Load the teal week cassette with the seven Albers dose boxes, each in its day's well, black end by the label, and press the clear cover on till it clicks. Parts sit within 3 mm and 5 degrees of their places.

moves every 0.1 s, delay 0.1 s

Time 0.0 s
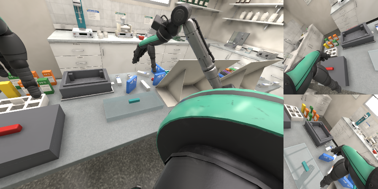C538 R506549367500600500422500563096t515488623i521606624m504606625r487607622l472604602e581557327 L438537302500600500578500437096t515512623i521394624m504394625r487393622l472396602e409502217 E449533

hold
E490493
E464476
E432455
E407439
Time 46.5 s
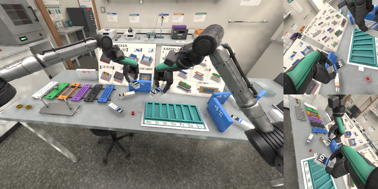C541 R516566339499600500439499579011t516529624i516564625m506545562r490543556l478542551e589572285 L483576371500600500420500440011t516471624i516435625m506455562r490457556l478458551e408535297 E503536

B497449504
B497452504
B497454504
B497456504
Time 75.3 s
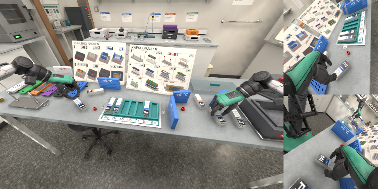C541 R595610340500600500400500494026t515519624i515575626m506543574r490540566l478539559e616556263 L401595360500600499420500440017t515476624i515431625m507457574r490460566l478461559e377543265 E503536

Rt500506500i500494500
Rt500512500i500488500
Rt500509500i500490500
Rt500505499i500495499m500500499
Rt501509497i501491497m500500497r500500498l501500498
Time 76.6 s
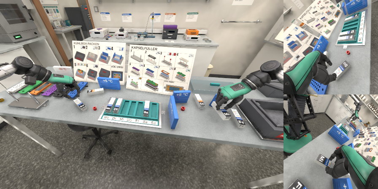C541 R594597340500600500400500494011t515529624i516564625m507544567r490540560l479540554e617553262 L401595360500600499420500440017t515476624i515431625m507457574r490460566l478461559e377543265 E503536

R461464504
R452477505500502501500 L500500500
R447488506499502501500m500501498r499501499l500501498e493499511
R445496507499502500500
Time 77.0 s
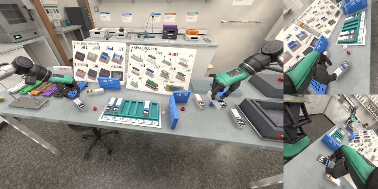C541 R577581342500600500400500497011t515529624i516564625m507544565r490541557l479541552e615551267 L401595360500600499420500440017t515476624i515431625m507457574r490460566l478461559e377543265 E503536

R444499507500502500500
R444501506m500501499r500502499
R445500506500502501500
R445500506501503500500
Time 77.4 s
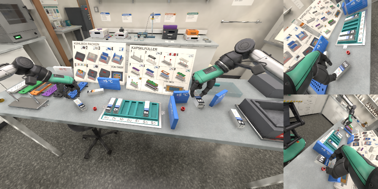C541 R553581344500600499400500499011t515529624i516564625m507545563r490542556l478541551e608553275 L401595360500600499420500440017t515476624i515431625m507457574r490460566l478461559e377543266 E503536

R444500507
R444500507501502500500e478501522
R445499507500502501500e476499522
R445501506500502501500e473500522
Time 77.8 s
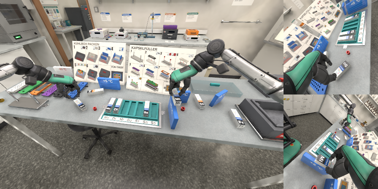C541 R533580346501600500400501502011t515529624i516564625m507545562r490543556l478541551e601554282 L401595360500600499420500440017t515476624i515431625m507457574r490460566l478461559e377543266 E503536

R445502506501502500500e471501521
R445506506501502500500e469502520
R446510507501502500500e467503518
R447516506501502500500e466504516
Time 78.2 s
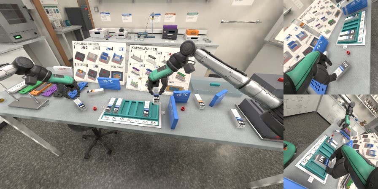C541 R506582349500600500400500505011t515529624i516564625m507545562r490543556l478541551e585554293 L401595360500600499420500440017t515476624i515431625m507457574r490460566l478461559e377543265 E503536

R449520506501502500500
R453524506501502501500t502514497i501489497
R458527506501502501500
R463528505501502500500
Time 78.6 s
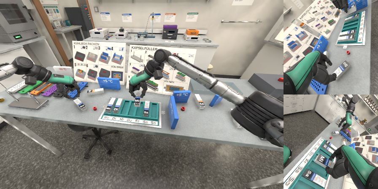C541 R488589351500600500400500508011t515529624i516564625m507545562r490543556l478541551e574556297 L401595360500600499420500440017t515476624i515431625m507457574r490460566l478461559e377543265 E503536

R468527504
R475522503501501500500
R481518503
R488511502
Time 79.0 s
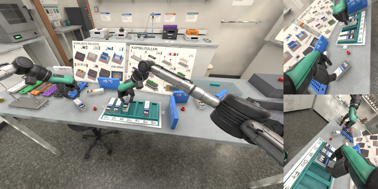C541 R473601352501600500400501510011t516529624i515565625m507545562r490543556l478541551e560560299 L401595360500600499420500440017t515476624i515431625m507457574r490460566l478461559e377543265 E503536

R495505501
R500501500
hold
hold
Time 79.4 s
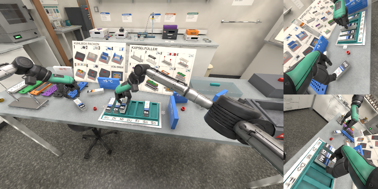C541 R470603352500600500400500510011t516529624i515565625m507545562r490543556l478541551e559561299 L401595360500600499420500440017t515476624i515431625m507457574r490460566l478461559e377543265 E503536

hold
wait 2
R500501500504500499500
R500503500507500499500
R500506500506500499500
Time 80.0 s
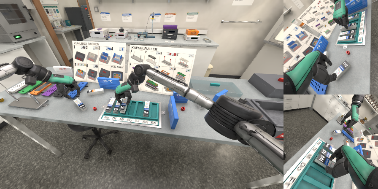C541 R470603353501600504400501510011t516529624i515565625m507545562r490543556l478541551e560561298 L401595360500600499420500440017t515476624i515431625m507457574r490460566l478461559e377543265 E503536

R501507499e504500499
R500506498
R500503497
R500504498498500501500
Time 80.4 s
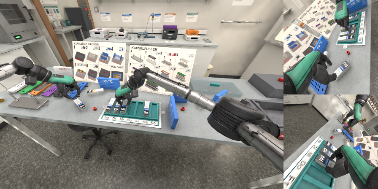C541 R470606353502600508400501510011t516529624i515565625m507545562r490543556l478541551e561561298 L401595360500600499420500440017t515476624i515431625m507457574r490460566l478461559e377543266 E503536

R500505500496500501500
R500506502495500501500
R500505502495500500500
hold
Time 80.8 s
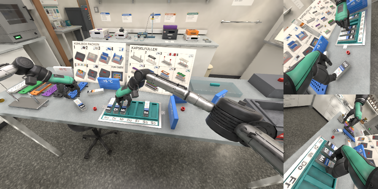C541 R470608352500600502400500510011t516529624i515565625m507545562r490543556l478541551e559562298 L401595360500600499420500440017t515476624i515431625m507457574r490460566l478461559e377543266 E503536

Rt500513496i502488496
R500501500
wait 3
Rt500506499i501494499
Rt500501500i500500501
Rt500499500i500501500
